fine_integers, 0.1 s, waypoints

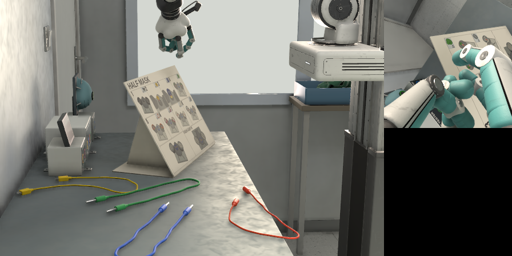R 513 -163 322, -13 -64 -76, 32 70 -64, 21, tips 0 30 95, 21 -7 146, 13 19 147, 1 3 128, 17 5 110. Base. Camera 616 1827 515, -8 -97 -22, -100 8 1
51342,-16335,32166,-5546,-28895,10840,2100,0,2966,9469,2147,-721,14649,1329,1861,14681,60,292,12768,1715,515,11041,0,0,0

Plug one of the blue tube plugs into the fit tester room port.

52564,-15326,31380,-9624,-28984,9630,2138,0,2780,10005,2128,-725,14648,1370,1934,14739,318,-460,11892,2097,734,10266,43,-31,-6
